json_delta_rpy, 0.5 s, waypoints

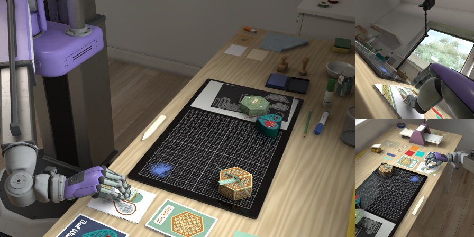R 426 617 30, -40 66 -64, -33 55 77, 24, tips 15 28 122, 21 67 123, 4 68 123, -12 68 120, -28 70 108. Camera 1092 1069 777, -76 -35 -55, -43 90 2

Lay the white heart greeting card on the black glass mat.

{"arm": {"position": {"x": -0.5, "y": -17.8, "z": -4.0}, "rotation": {"roll": -0.1, "pitch": 0.0, "yaw": -0.4}, "grip": 0.28, "thumb": {"thumb_x": 0.0, "thumb_y": -1.8, "thumb_z": 0.5}, "index": {"index_x": 0.0, "index_y": -0.3, "index_z": 0.0}, "middle": {"middle_x": 0.0, "middle_y": -0.6, "middle_z": -0.7}, "ring": {"ring_x": 0.0, "ring_y": -0.1, "ring_z": 0.0}, "little": {"little_x": 0.0, "little_y": -0.2, "little_z": 0.0}}}
